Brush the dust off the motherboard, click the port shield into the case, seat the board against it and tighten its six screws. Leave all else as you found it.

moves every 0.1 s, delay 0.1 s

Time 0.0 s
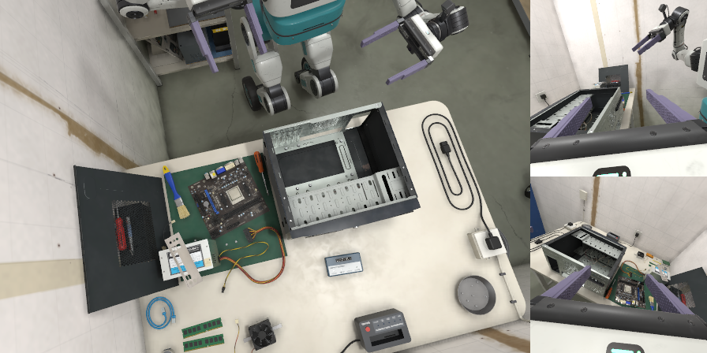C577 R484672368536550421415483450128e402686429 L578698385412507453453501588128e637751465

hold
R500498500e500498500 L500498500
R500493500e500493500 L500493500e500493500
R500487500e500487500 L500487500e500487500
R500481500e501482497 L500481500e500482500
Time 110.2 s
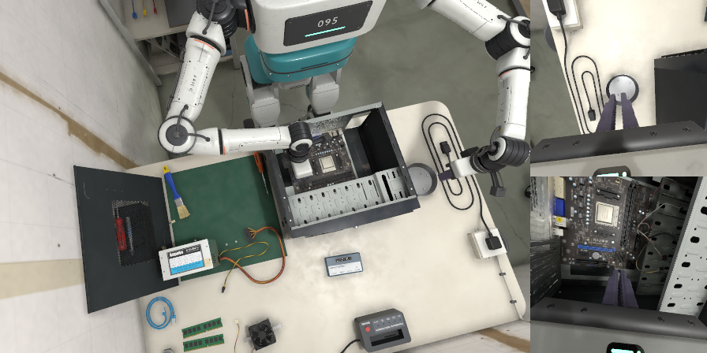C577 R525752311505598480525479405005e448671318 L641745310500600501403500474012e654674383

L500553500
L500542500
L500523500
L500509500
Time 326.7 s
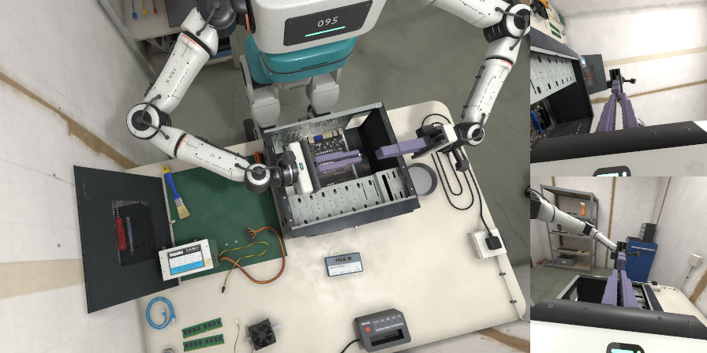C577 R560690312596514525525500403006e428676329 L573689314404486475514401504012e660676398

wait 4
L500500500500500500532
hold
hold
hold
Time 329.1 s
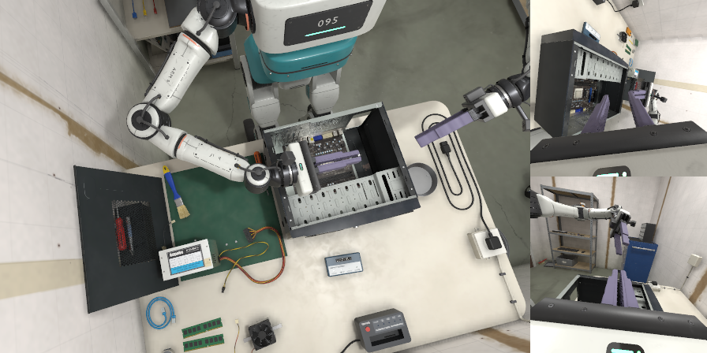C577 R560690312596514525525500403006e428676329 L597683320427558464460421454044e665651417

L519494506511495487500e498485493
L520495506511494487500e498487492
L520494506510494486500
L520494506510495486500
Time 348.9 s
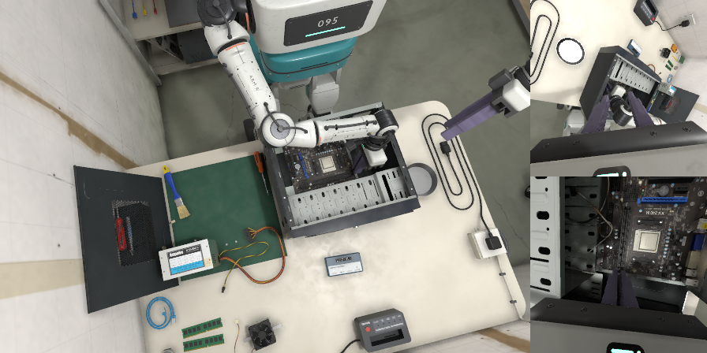C577 R580762321497597476479523595006e509683328 L611678324454585474447450431044e664642411

R500514497499500501500
R499511498
R499508499499500501500
R498505499
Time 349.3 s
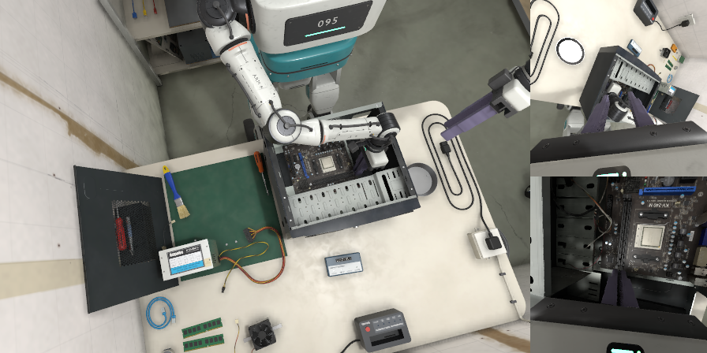C577 R580767320495597475479523595006e511685330 L611678324454585474447450431044e664642411

R498502499500501501500
R498501499
hold
hold
hold
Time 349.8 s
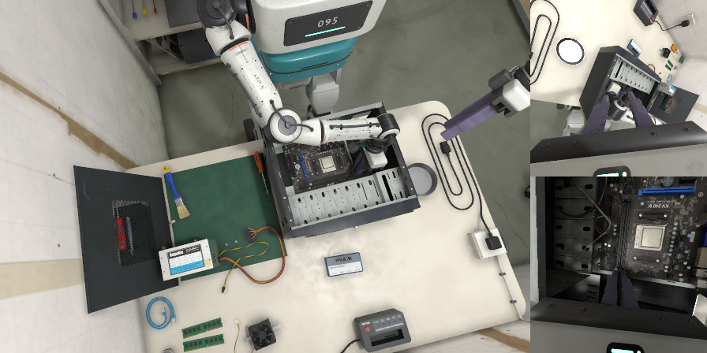C577 R580767320494597475479523595006e511685330 L611678324454585474447450431044e664643411

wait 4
R500501500
R500502500
R500502500
hold
hold
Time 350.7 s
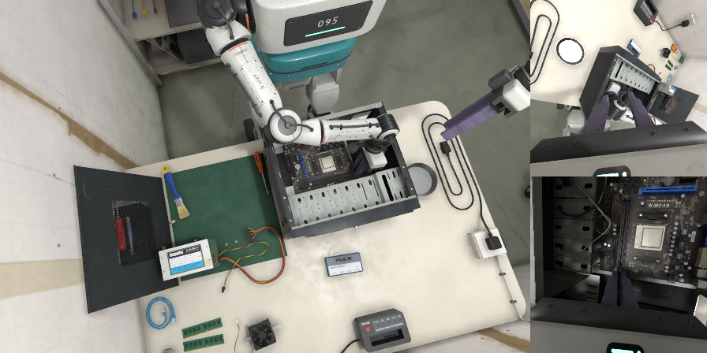C577 R580768320494597475479523595006e511686331 L611678324454585474447450431044e664643411

R500500500500500500504
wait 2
R501497501
R502493502500499499500
R502487503500499498500
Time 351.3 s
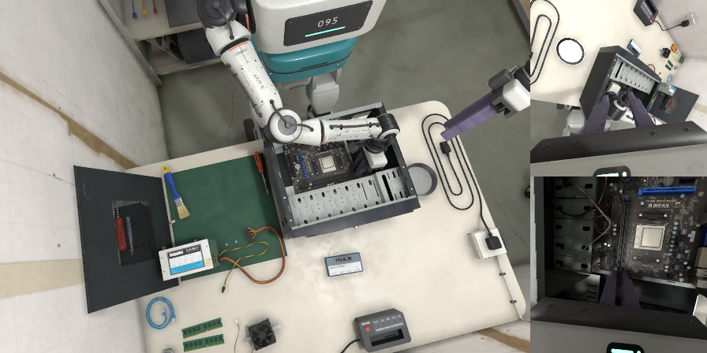C577 R580766320495597475479523595010e511685330 L611678324454585474447450431044e664643411

R500480504500500498500e495489492
R498472509500500498500e495486491
R496469512e496486492
R497478509
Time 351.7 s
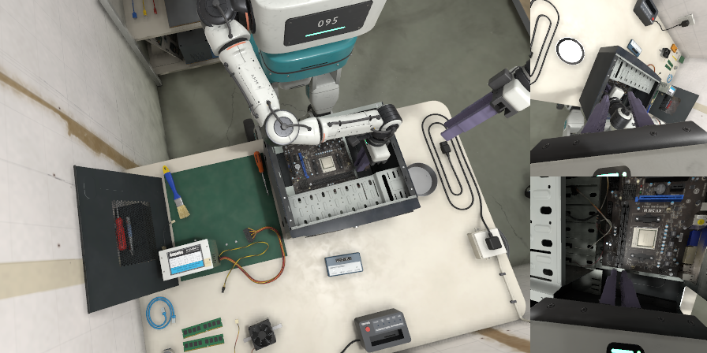C577 R579755324498597475479524595010e508680326 L611678324454585474447450431044e664642411

R499489505
R499496502
hold
R500500500
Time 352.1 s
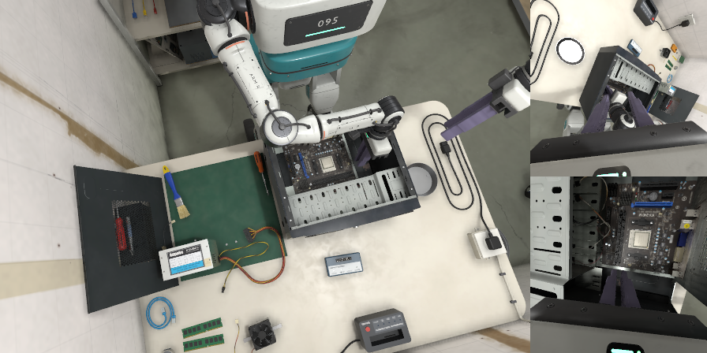C577 R579752325497597475479524595010e508678326 L611678324454585474447450431044e664642411

hold
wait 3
R500477502
R500454504
R500446504
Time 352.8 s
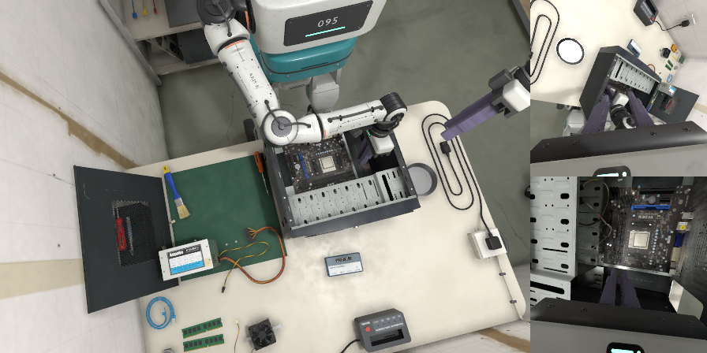C577 R579742326498597475479524595010e508674325 L611678324454585474447450431044e664642411

R499450504500499501500
R497461503499494502500
R495474502499490503500
R494485500499486504500e498486497
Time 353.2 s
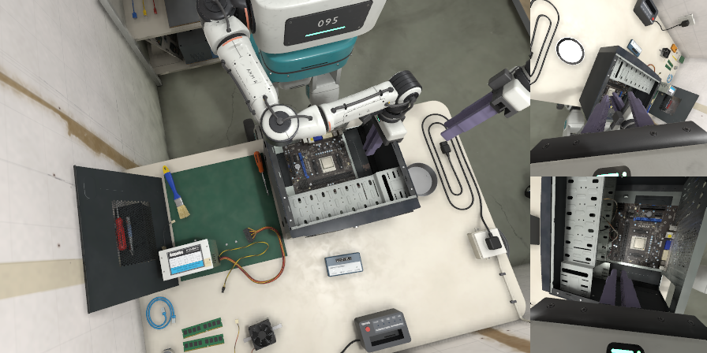C577 R578725327498596474471525592010e508666323 L611678324454585474447450431044e664642411

R494492499499483505500
R493495499498483505500
R493495500498483505500
R493495500499482505500
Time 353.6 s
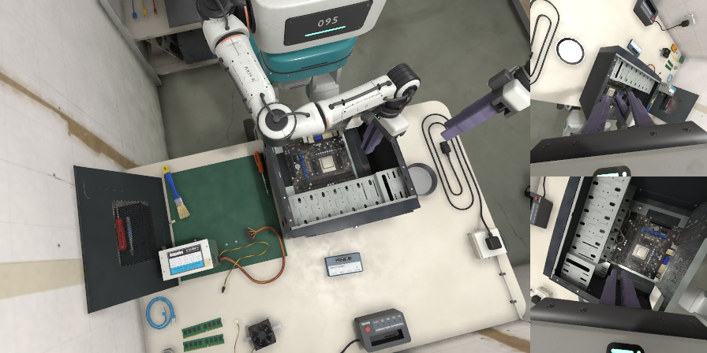C577 R575722327498596470446524581010e506662321 L611678324454585474447450431044e664642411

R493495499499482505500
R493495499498482505500
R493495500498483505500
R494495500499483505500
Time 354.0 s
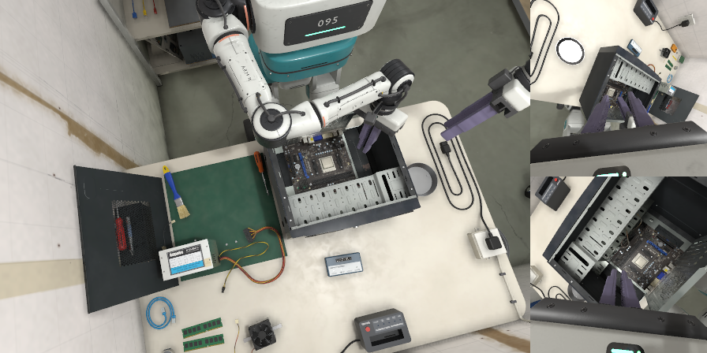C577 R571719327500595468423520560010e503659320 L611678324454585474447450431044e664642411

R494495500499482504500
R493495500498482504500
R493494499498483505500
R494494499498483505500
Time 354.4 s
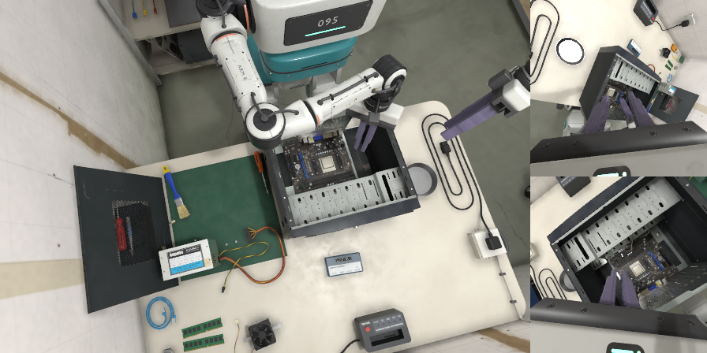C577 R569717327502594466409517539010e499656318 L611678324454585474447450431044e664642411

R494495500499482505500
R493495500499482505500
R493495500498483505500
R493495500498483505500
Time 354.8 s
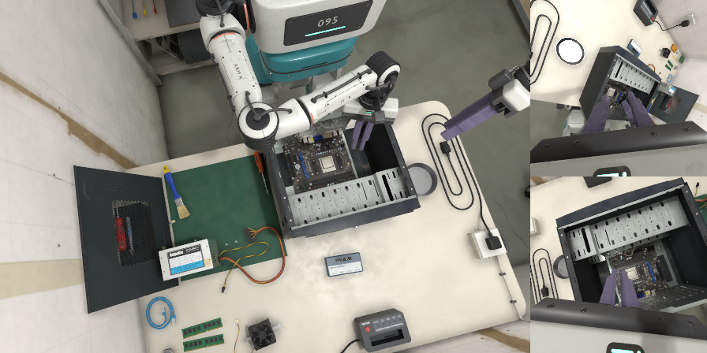C577 R566715327505593464401510513010e496653317 L611678324454585474447450431044e664642411

R494495500499482505500
R493495499499482504500
R491496499499483504500
R488497499500483504500
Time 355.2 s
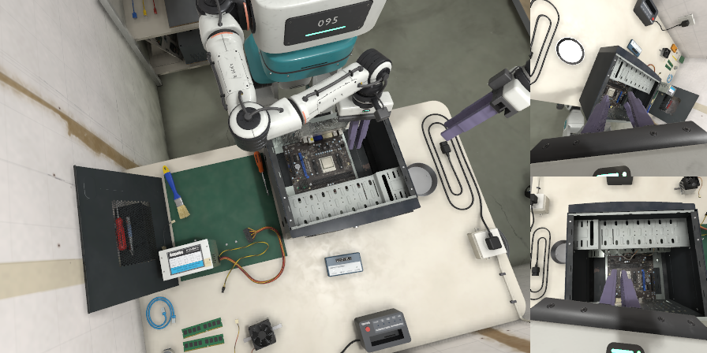C577 R563713326508593464401503485010e491651316 L611678324454585474447450431044e664642411

R485498498501483504503
R482500496502482504500
R480501496503482504500
R477502495503483504500
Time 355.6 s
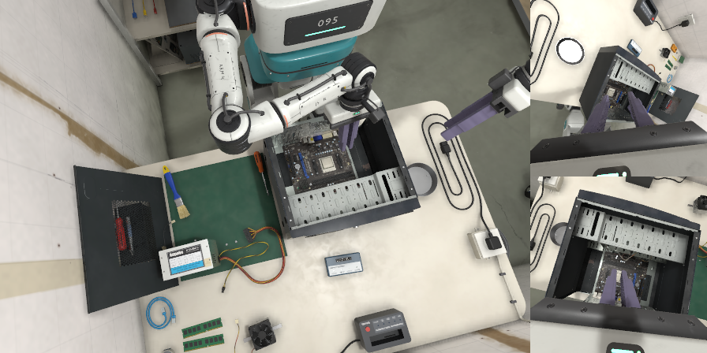C577 R555712325512594469409498459013e479651314 L611678324454585474447450431044e664642411

R478502495503484503500
R486502497503490502500
R495501499
hold
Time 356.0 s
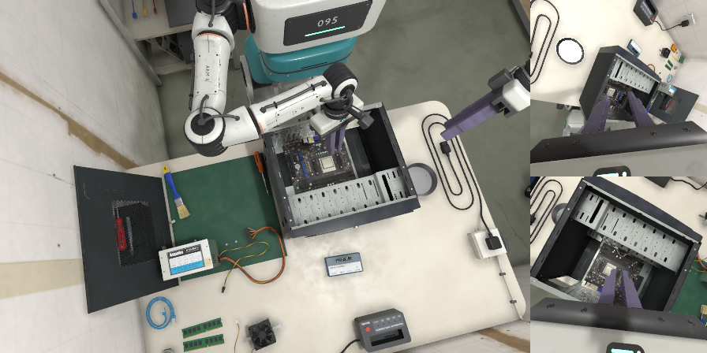C577 R549713324514596475416498445013e470652313 L611678324454585474447450431044e664642411

hold
R489501498501492501500e483496501
R478502495503485503500e469500502
R473502494504483503500e464504504
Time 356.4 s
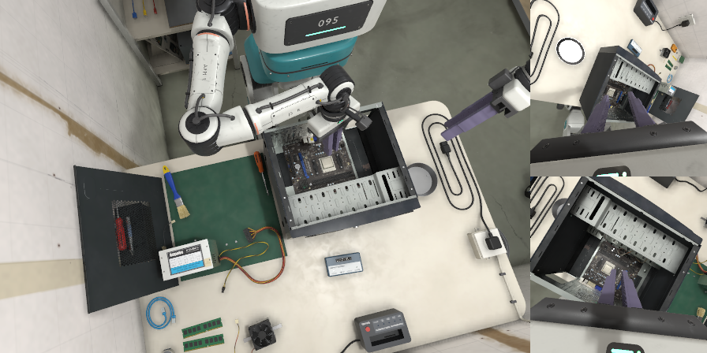C577 R544713323514597478423497436013e463651314 L611678324454585474447450431044e664642411

R473503495504482503500
R474503495504483503500
R474503495505485503500
R474502495505488502500
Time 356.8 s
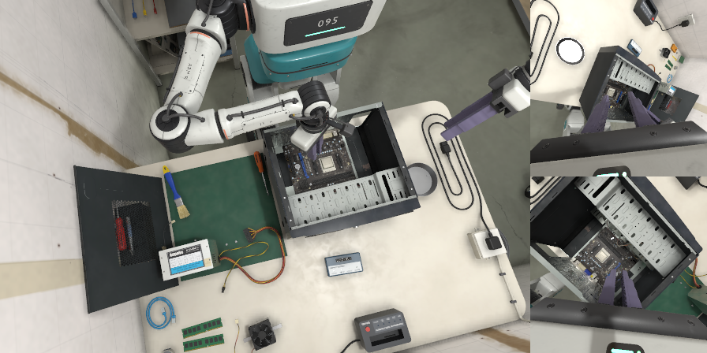C577 R531715320515598489444500417013e448654317 L611678324454585474447450431044e664642411

R474502495505493501500
R473502496505499500500
R473501496506503499500
R474500496506508498500
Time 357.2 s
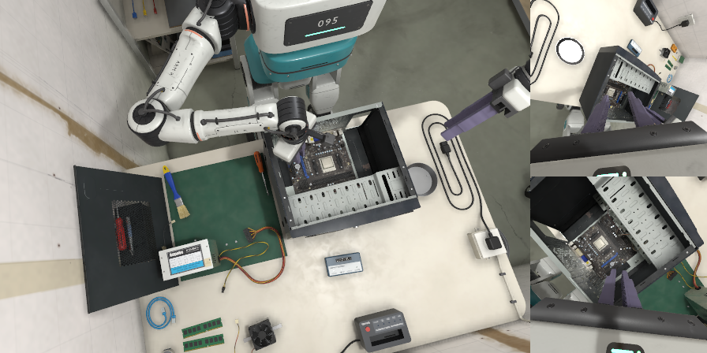C577 R521715318516599497445506417013e435656322 L611678324454585474447450431044e664642411

R474501496507513498500
R473501497507516497500
R474500497507517497500
R474500497507517497500
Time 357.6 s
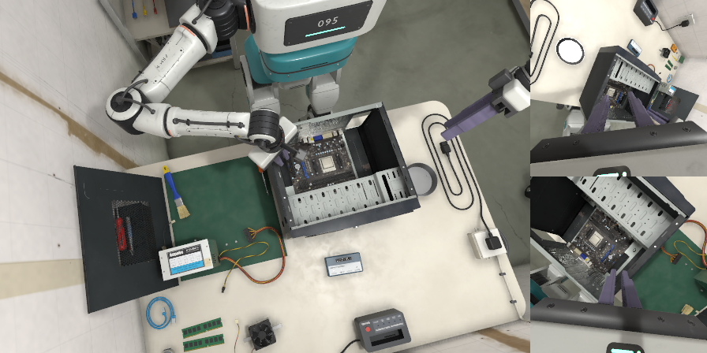C577 R509715317520598503429517432013e422657331 L611678324454585474447450431044e664642411

R474500496507516496500e474498524
R474500496507516496500
R474500496507516497500
R475501496507516497500
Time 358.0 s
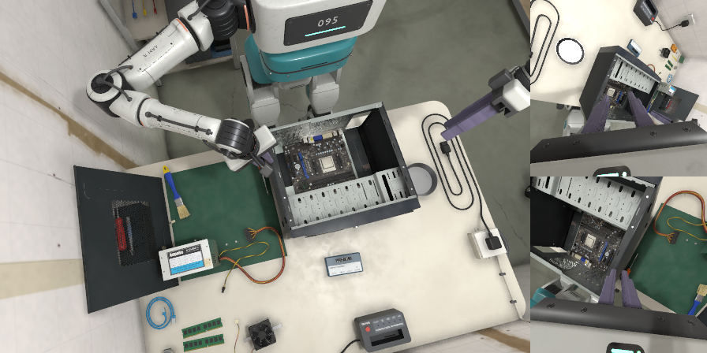C577 R498715315527596508416528454013e411657341 L611678324454585474447450431044e664642411

R477504497506516497500
R484517498505512498500
R492531499503507499500
R499543500
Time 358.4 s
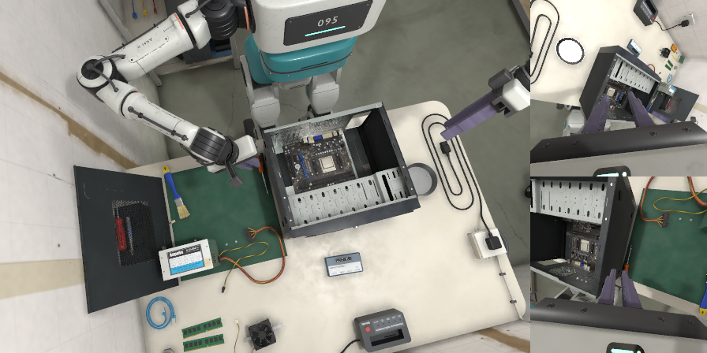C577 R490723314532594510410534473013e406659349 L611678324454585474447450431044e664642411

R504550501
R506553501500500500500
R505553501
R505553501e508513491
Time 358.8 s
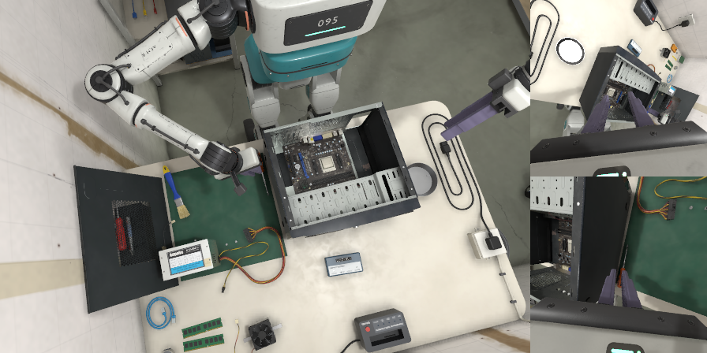C577 R492745314532594510410534473013e408666346 L611678324454585474447450431044e664642411

R505550501
R504533500
R502515500
R500504500
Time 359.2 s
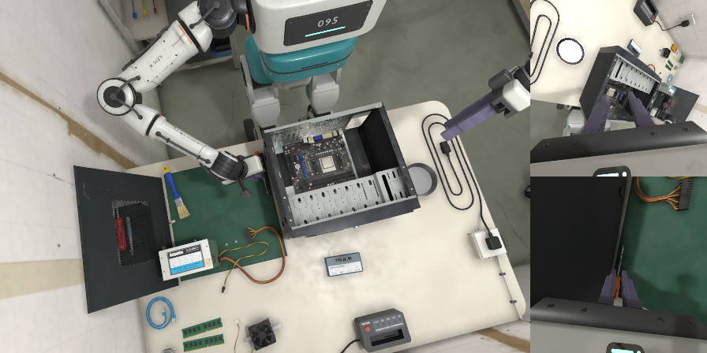C577 R494761315532594510410534473013e412670343 L611678324454585474447450431044e664642411

hold
R500500500
hold
hold
R503509501500501500500
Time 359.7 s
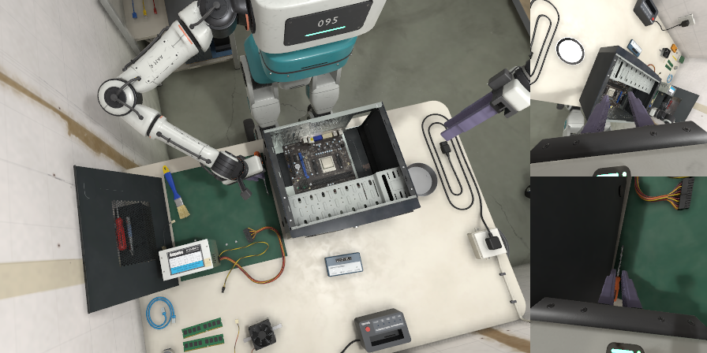C577 R494761315532594510410534473013e412670343 L611678324454585474447450431044e664642411

R505518502
R506520502500501500500
R505516502
R504512501500501500500
